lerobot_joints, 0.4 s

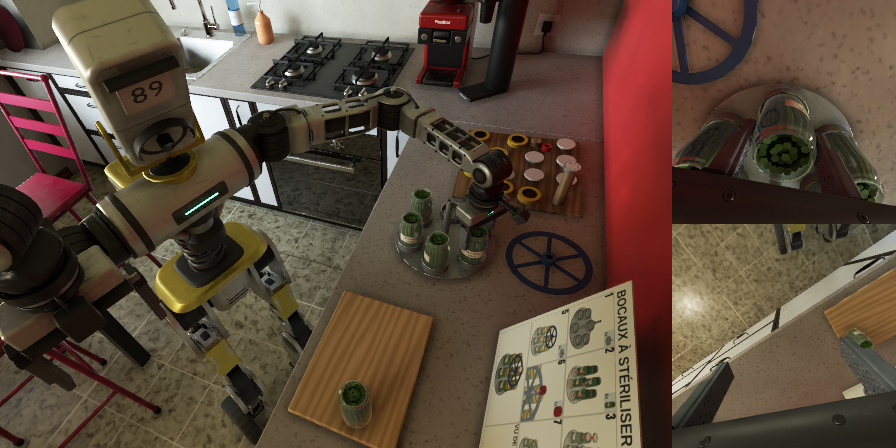R joints 157 49 -119 102 -45 107 -131, 330 -239 1298, 0 0 -100, 0 100 0, 110. L joints 81 67 -84 80 87 -87 -4, 470 441 980, 0 0 -100, -30 -95 0, 57. Torso joints 469. Base. Camera 717 -187 1725, -53 44 -73, 72 69 -10
{"right_j1.pos": 157.0, "right_j2.pos": 49.0, "right_j3.pos": -118.6, "right_j4.pos": 102.2, "right_j5.pos": -44.9, "right_j6.pos": 106.6, "right_j7.pos": -131.1, "right_grip.pos": 100, "left_j1.pos": 81.2, "left_j2.pos": 66.6, "left_j3.pos": -84.1, "left_j4.pos": 80.0, "left_j5.pos": 87.0, "left_j6.pos": -87.2, "left_j7.pos": -4.0, "left_grip.pos": 52, "t1.pos": 469.2, "forward.pos": 0.0, "left.pos": 0.0, "turn_left.pos": 0.0}

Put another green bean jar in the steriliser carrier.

{"right_j1.pos": 156.9, "right_j2.pos": 49.3, "right_j3.pos": -118.7, "right_j4.pos": 102.5, "right_j5.pos": -45.0, "right_j6.pos": 106.4, "right_j7.pos": -131.0, "right_grip.pos": 100, "left_j1.pos": 80.3, "left_j2.pos": 66.5, "left_j3.pos": -84.9, "left_j4.pos": 79.9, "left_j5.pos": 86.9, "left_j6.pos": -85.6, "left_j7.pos": -3.9, "left_grip.pos": 40, "t1.pos": 470.7, "forward.pos": 0.0, "left.pos": 0.0, "turn_left.pos": 0.0}
